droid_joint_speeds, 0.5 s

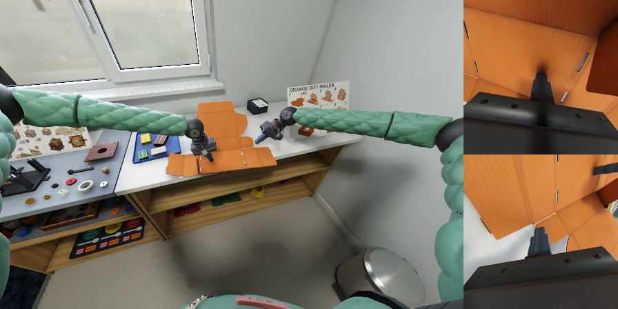R joints 87 53 -101 101 113 -46 26, 804 -186 824, 10 62 -78, -18 78 60, 0. L joints 100 38 -117 113 87 -51 78, 711 65 797, 10 -26 -96, -6 96 -27, 0. Torso joints 582. Base. Camera 145 -8 1347, 73 -4 -68, -6 -100 0

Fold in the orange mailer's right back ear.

[-0.16, -0.11, 0.17, -0.28, 0.30, -0.07, -0.32, 1.00, 0.14, -0.19, -0.08, -0.01, 0.01, -0.34, 0.18, 0.60, -0.001, 0.000, 0.000, 0.000]
